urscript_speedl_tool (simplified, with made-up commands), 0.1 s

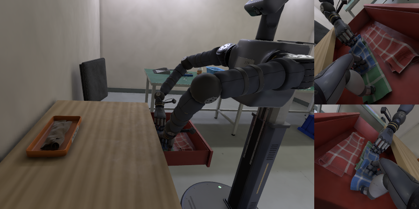R 83 581 1087, 2 99 -15, 10 -16 -98, 38, tips 15 23 124, 21 76 124, 4 76 125, -13 72 122, -28 73 109. L 111 581 859, 0 100 2, 11 2 -99, 58, tips 15 -10 124, 21 -83 125, 4 -83 125, -13 -84 121, -28 -86 109. Base. Camera 1279, 3 36 93, 100 -9 0

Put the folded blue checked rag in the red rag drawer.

right: speedl(in_tool([0.001, -0.013, -0.007, 0.00, 0.00, 0.00]), a=5)
right: rq_move(154)
right: set_thumb([0.000, 0.030, -0.001])
right: set_index([0.000, 0.020, 0.000])
right: set_middle([0.000, 0.000, 0.000])
right: set_ring([0.000, 0.000, 0.000])
right: set_little([0.000, 0.000, 0.000])
left: speedl(in_tool([0.000, 0.000, 0.000, 0.00, 0.00, 0.00]), a=5)
left: rq_move(101)
left: set_thumb([0.000, 0.000, 0.000])
left: set_index([0.000, 0.000, 0.000])
left: set_middle([0.000, 0.000, 0.000])
left: set_ring([0.000, 0.000, 0.000])
left: set_little([0.000, 0.000, 0.000])
set_base([0.000, 0.000, 0.00])
